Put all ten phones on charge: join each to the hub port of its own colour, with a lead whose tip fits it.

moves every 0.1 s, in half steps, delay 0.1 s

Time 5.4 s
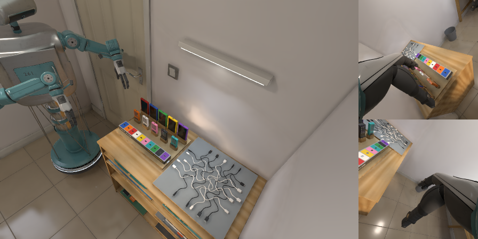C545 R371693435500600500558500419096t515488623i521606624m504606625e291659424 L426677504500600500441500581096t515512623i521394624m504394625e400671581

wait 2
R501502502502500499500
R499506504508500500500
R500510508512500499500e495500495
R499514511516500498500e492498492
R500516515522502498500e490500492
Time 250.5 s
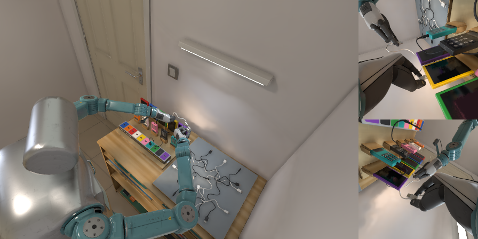C545 R533698430560527575422500563002t517536624i517560626m507545563e523680308 L510709466555548569420505560003t516464624i516438625m507455563e394679449

Li500499500
Lt500503501i500501501m500500502
L500500500t500503501i500501501m500501507
Lt499502501m500501505
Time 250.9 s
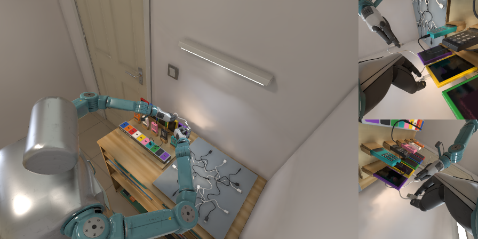C545 R533698430560527575422500563002t517536624i517560626m507545563e523680308 L511707466556547568422501563007t516468623i516436625m507455563e395675450

Lt499501500m500502505
Lm500502504
hold
Lm500500502
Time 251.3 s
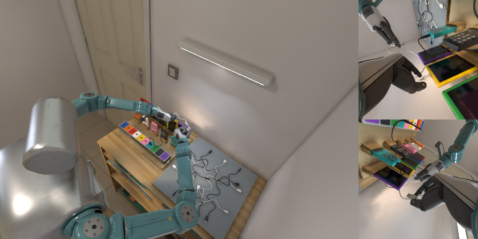C545 R533698430560527575422500563002t517536624i517560626m507545563e523680308 L511706466556547568422501563008t515470624i516437626m507458570e395675450

Lm500499502
hold
L499500497t500502501i500498500
L496496494m499499501
L492490493
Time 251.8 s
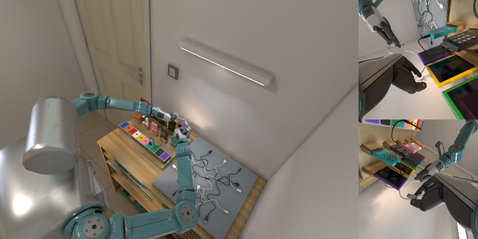C545 R533698430560527575422500563002t517536624i517560626m507545563e523680308 L511706465556547568422501563010t515471625i516435626m506457573e395675450

R500494500497500501500 L488480487499500502500
R499484497494500504500 L483466478
R496464494491500507500 L480450475496500505500
R494444493487500510500 L478436474493500506500
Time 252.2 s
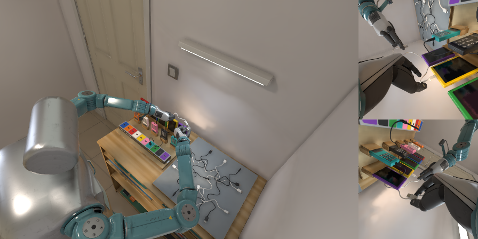C545 R533696430560531574422500563002t517536624i517560626m507545563e523678308 L508701462556548568422500563011t515472625i516435626m506457574e392674451

R492434493484500513500 L483434478493498506500
R493434491481500514500 L488440482493498506500
R494448493485500511500 L492454488495500507500
R497466497491500507500 L494470493
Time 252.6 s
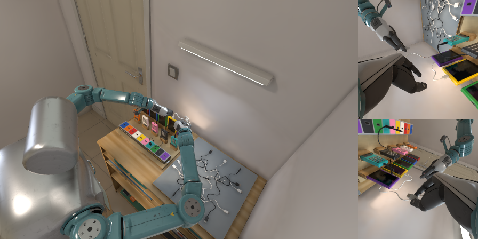C545 R531683428557544570422500563002t517536624i517560626m507545563e526666309 L505688458553553566422500562011t515472625i516435626m506457574e391666453

R498484499 L497486497497500501500
hold
hold
hold
